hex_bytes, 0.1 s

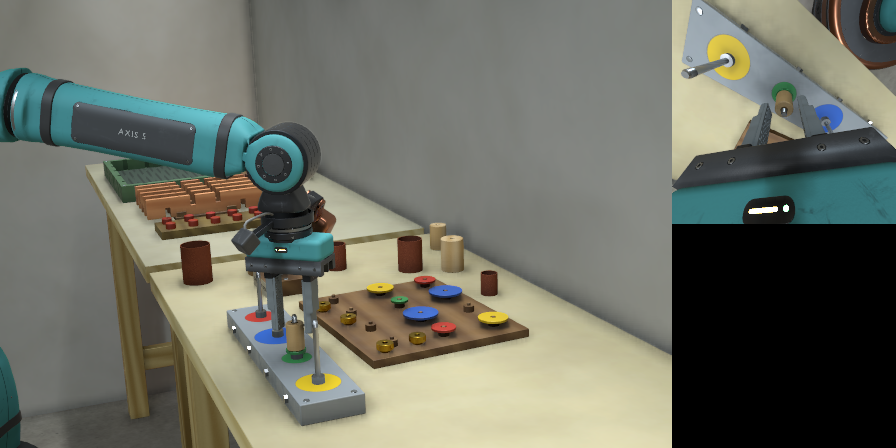R -79 437 1237, 0 100 0, -92 0 40, 38. Camera 517, -1 24 97, 100 5 0

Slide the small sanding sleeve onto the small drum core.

7987D57918007FF7A9A0F
